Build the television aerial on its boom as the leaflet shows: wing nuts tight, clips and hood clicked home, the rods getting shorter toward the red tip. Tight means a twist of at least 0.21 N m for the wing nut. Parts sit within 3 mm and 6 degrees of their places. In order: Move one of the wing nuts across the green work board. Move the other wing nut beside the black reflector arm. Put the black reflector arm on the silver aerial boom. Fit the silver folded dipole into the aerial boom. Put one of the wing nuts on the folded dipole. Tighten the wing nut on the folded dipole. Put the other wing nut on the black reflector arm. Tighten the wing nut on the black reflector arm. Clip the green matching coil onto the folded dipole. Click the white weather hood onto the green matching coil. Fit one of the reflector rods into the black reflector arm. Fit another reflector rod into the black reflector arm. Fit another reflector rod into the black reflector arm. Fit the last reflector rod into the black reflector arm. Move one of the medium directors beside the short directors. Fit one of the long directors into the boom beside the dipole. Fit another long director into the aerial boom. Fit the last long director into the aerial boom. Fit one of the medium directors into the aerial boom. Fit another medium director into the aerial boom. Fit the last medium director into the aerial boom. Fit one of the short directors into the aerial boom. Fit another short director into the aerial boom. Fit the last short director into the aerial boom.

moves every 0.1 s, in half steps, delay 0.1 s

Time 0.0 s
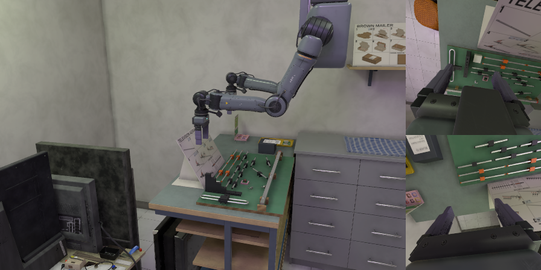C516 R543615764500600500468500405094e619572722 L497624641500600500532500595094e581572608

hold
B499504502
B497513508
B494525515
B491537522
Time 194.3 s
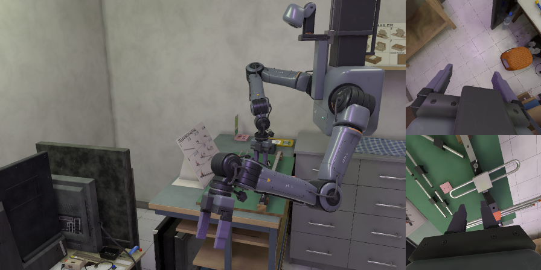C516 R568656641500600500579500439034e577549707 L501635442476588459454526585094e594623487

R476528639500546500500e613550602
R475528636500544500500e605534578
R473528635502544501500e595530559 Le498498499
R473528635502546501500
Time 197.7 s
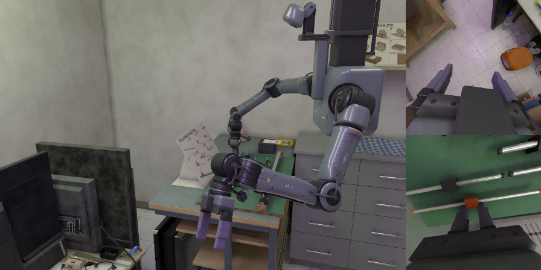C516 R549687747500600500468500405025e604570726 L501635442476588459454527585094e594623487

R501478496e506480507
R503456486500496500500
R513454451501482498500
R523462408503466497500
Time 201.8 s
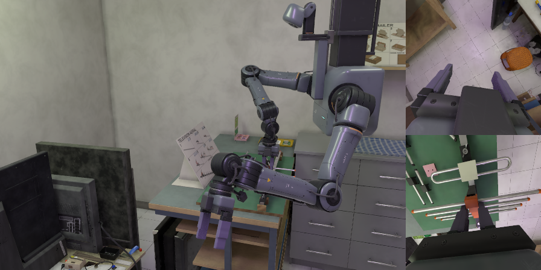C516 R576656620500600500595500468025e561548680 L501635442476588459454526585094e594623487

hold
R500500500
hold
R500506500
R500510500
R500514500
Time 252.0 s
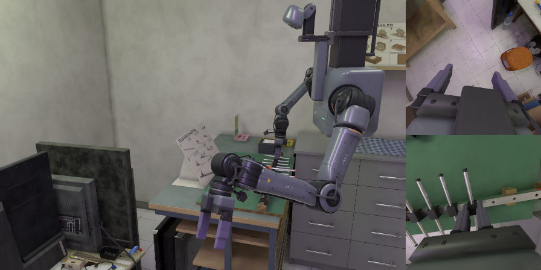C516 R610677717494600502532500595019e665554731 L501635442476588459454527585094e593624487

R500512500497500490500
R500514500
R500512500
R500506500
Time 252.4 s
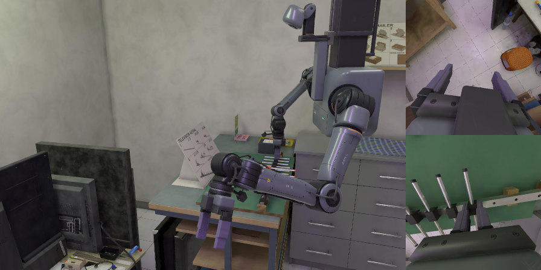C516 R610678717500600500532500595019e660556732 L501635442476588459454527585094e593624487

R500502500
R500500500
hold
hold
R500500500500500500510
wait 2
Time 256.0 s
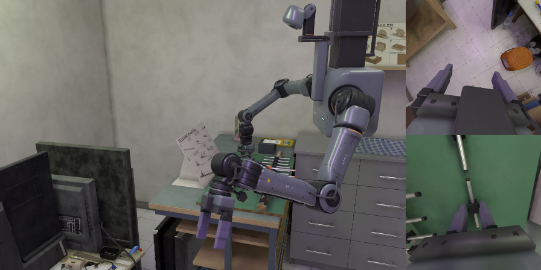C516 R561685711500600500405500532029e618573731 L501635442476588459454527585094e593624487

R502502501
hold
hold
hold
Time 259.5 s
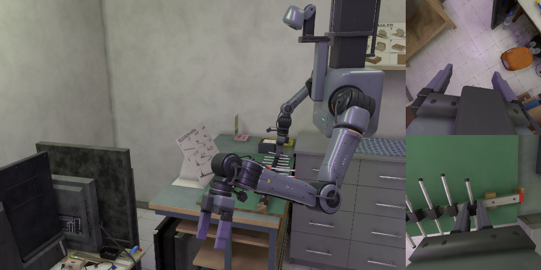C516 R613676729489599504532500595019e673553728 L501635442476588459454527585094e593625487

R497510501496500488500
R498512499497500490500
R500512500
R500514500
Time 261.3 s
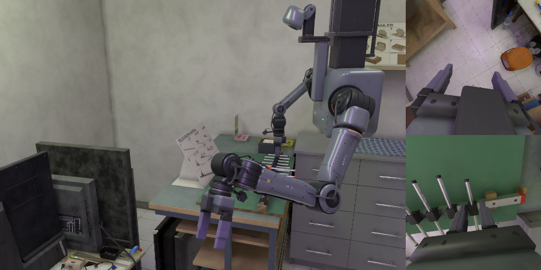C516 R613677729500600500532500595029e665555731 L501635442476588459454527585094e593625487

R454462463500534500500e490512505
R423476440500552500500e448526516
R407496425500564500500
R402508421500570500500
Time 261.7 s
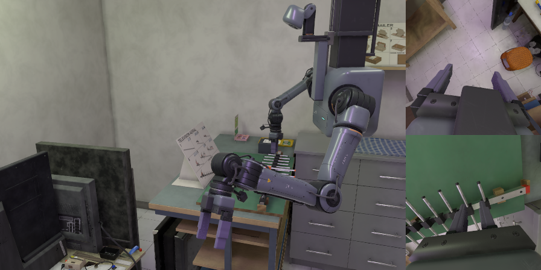C516 R601670719500600500559500581029e657559733 L501635442476588459454527585094e593624487

R401510418500572500500
R399512418500572500500
R399512418500572500500
R400510420500574500500
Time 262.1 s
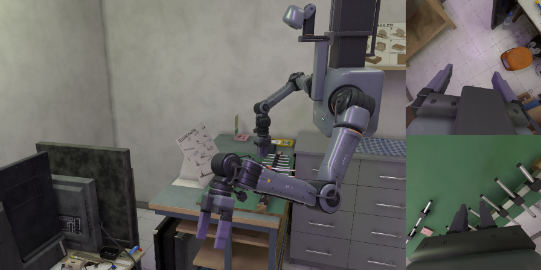C516 R579672701500600500592500539029e629566734 L501635442476588459454527585094e593624487

R400510420498574499500e373526468
R404510422498570499500
R412508429500564500500
R436516445500548500500
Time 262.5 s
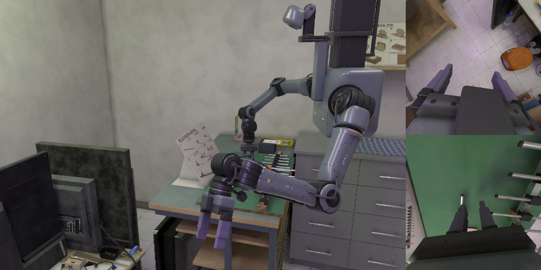C516 R559674686500600500600500492029e609570728 L501635442476588459454527585094e593624487

R466526472500526500500
R488524493500510500500
R498514499
R500504500
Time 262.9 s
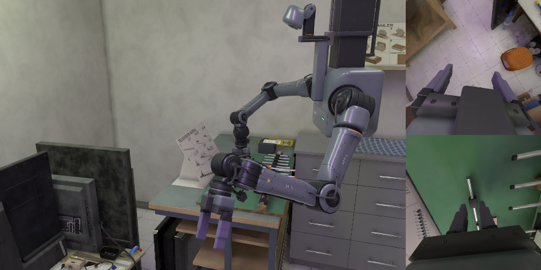C516 R550679678501600500595499468029e597575722 L501635442476588459454527585094e593624487

hold
hold
hold
R500518500
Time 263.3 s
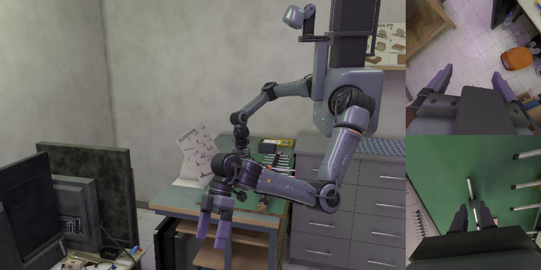C516 R550679678500600500595500468029e598575722 L501635442476588459454527585094e593624487

R500534500
R502532501
R502522501500502500471
R500512500
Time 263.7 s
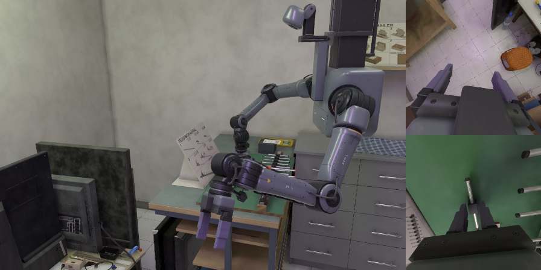C516 R550685678500600500595499468029e597578721 L501635442476588459454527585094e593624487

hold
hold
hold
hold
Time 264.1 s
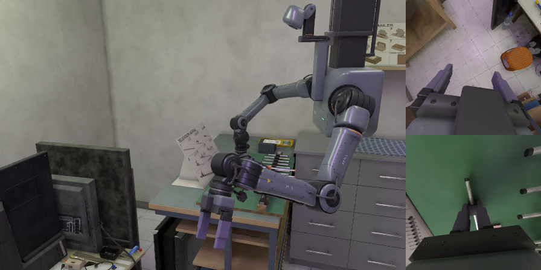C516 R550686678500600500594500467020e597579720 L501635442476588459454527585094e593624487

hold
hold
R500476500
R503452503502498501500
R515430517502488501500
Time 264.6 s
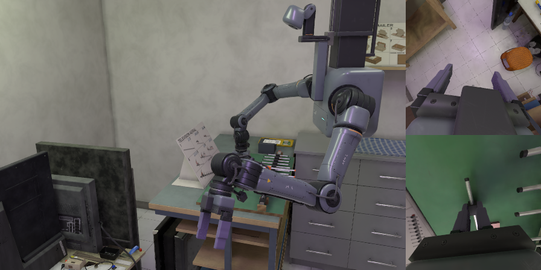C516 R550682678500600500595500467019e597578721 L501635442476588459454527585094e593624487

R534422533503476499500e543454532
R567446560505458498500
R591480581507442498500
R602496589507436498500
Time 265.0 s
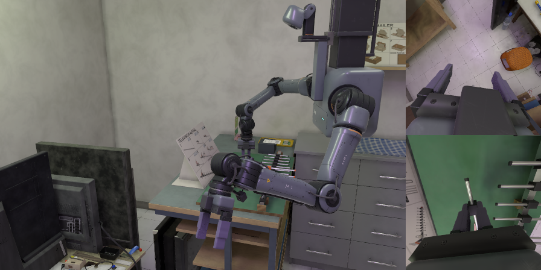C516 R561669688500600503600501492019e608569728 L501634442476588459454526585094e593624487

R600500591509436499500
R597500592508434501500
R598498590507434503500
R601498589507434505500
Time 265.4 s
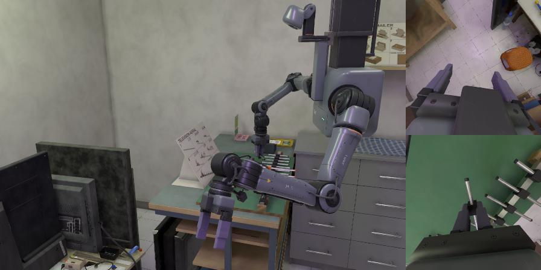C516 R583669708496600508591500541019e636564735 L501635442476588459454526585094e593624487

R598498590507434505500e649462477
R596498589506434507500e639462462
R593500586504434506500e621458455
R589504580504438506500e587460459
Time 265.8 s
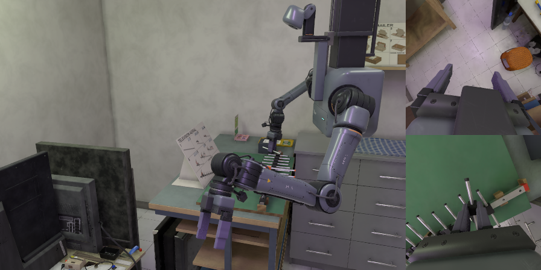C516 R605668728488599509561500580019e669555730 L501635442476588459454526585094e593624487

R574512568504448506500e560472468
R544524541502468505500e525492486
R516530515
R499522502
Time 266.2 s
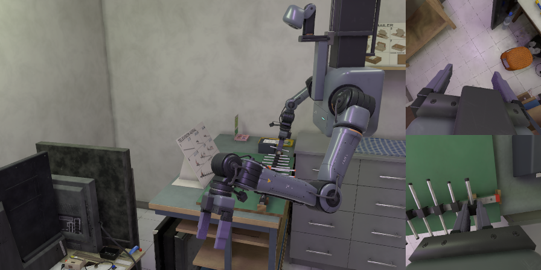C516 R618672740482598506533500594019e682550723 L502635442476588459454526585094e593624487

hold
hold
R502500501500498500500
hold
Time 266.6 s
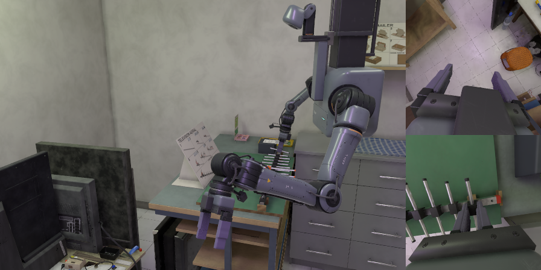C516 R618674740482598506533500595019e680551724 L501635442476588459454527585094e593624487

hold
hold
R500508500
R500514500
R496510500
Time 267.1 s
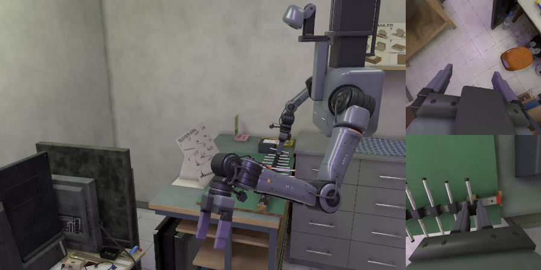C516 R618675740482598506532500595019e680551724 L501635442476588459454527585094e593624487

R493504502501500498500
R495502502497500490500
R493502502495500485500
R495504502494500483500
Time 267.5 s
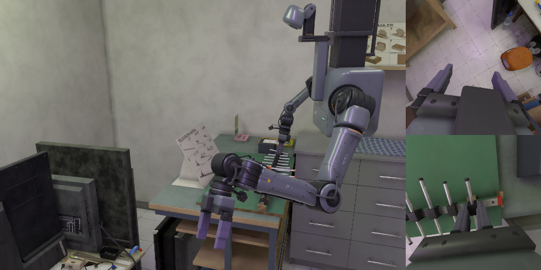C516 R618676740487599504532500595019e675552727 L502635442476588459454527585094e593624487

R496506500495500485500
R497508501496500488500
R499512502497500490500
R500512500
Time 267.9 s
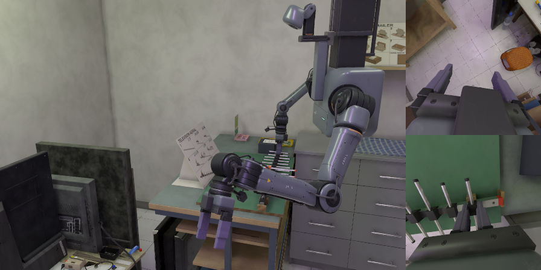C516 R617678740498600501532500595019e669554730 L501635442476588459454527585094e593624487

R500514500
R500510500
R501502503
R501500503500500500500
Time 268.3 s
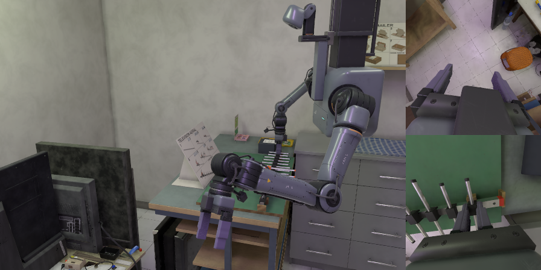C516 R617678740500600500532500595019e667554730 L501635442476588459454527585094e593624487

hold
hold
R499500502500500500510
hold
hold
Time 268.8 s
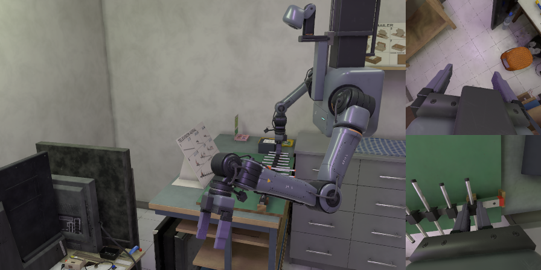C516 R617678740500600500532500595019e667554730 L501635442476588459454527585094e593624487

hold
hold
hold
R501488498
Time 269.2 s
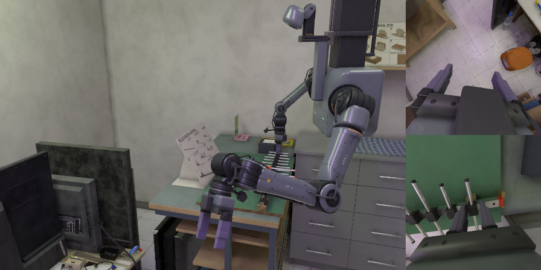C516 R617678740500600500532500595029e667554730 L501635442476588459454527585094e593624487

R501464498
R482456480500490500500e520492493
R455462446500474500500e497506501
R428478414500460500500
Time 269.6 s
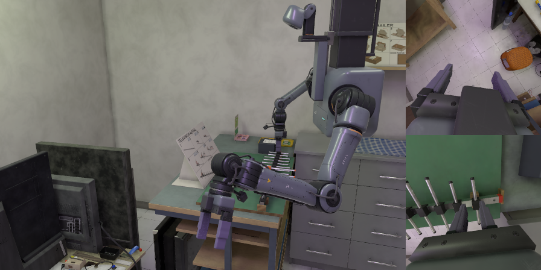C516 R615671737500600500527500596029e670553729 L502635442476588459454526585094e593624487

R415496398501452498500
R412506395501448498500
R410508394498448499500
R411508392498448499500
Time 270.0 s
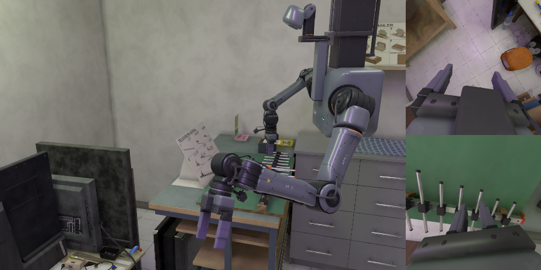C516 R593670712500600500484500599029e650560734 L501635442476588459454527585094e593624487

R411508392500448500500
R411508392500450500500
R409508391500450500500e364536479
R410508394500448500500e362530463
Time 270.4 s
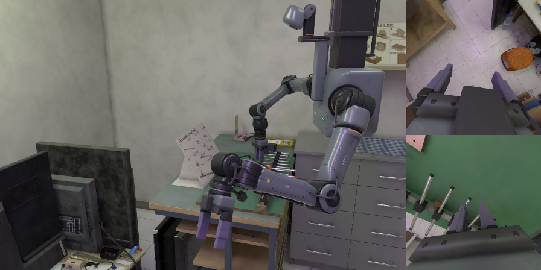C516 R576672691500600500452500588029e629567734 L501635442476588459454527585094e593624487

R410506394500448500500e367528450
R411508392500450500500e374528438
R409508391499450502500e379522425
R414508396500450500500
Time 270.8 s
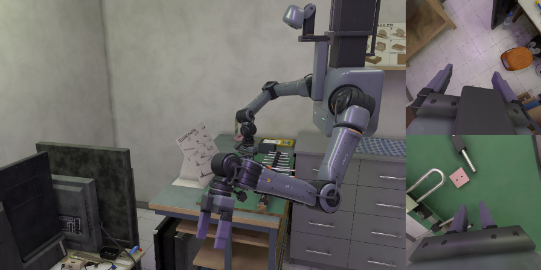C516 R556674667500600500421500562029e599574723 L501635442476588459454527585094e593624487

R420506402500452500500
R437512424498464499500
R467524459500480500500
R488526487499492502500
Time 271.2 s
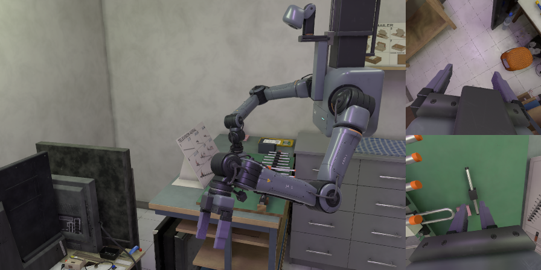C516 R540677648501600500406500534029e576578703 L501634442476588459454527585094e593624487

R499514497
hold
R500500500500500500500
hold
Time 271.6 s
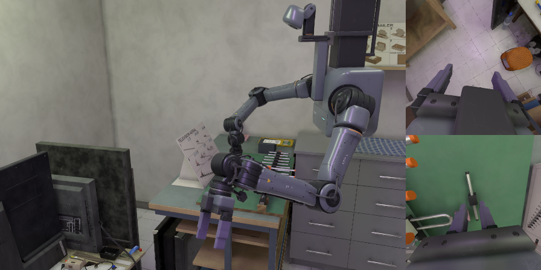C516 R540679647500600500405500533029e577579703 L501635442476588459454527585094e593624487

hold
R499518502
R497536501
R501534498
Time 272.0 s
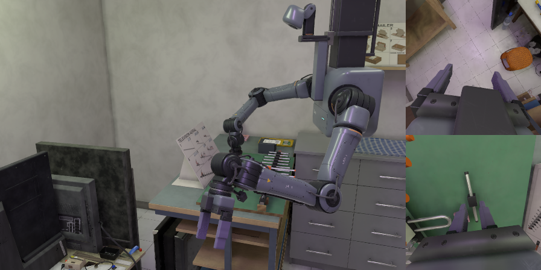C516 R539682648500600500405500533029e576580702 L501635442476588459454526585094e593624487

R500522500500500500471
hold
R500504500
hold
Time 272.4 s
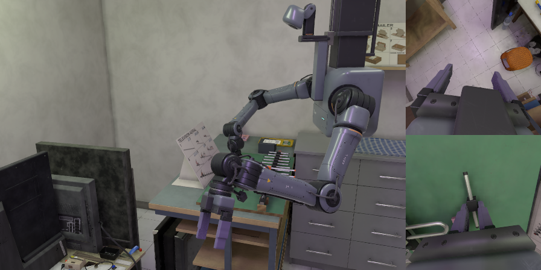C516 R539686647500600500405500533020e576583701 L501635442476588459454527585094e593624487

hold
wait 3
R501478498
R502452501
R509428514500506500500
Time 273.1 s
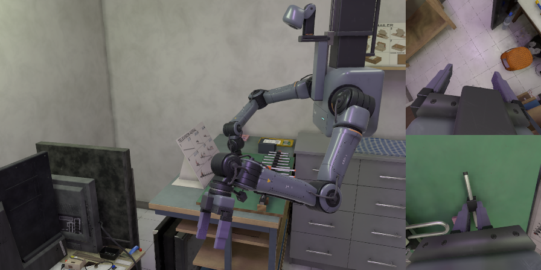C516 R540682647500600500405500533019e577580702 L501635442476588459454527585094e593624487

R523418530499514502500e522444543
R548440559497526501500e551444567
R572470586496536500500e588470584
R584492599496542500500e615484590
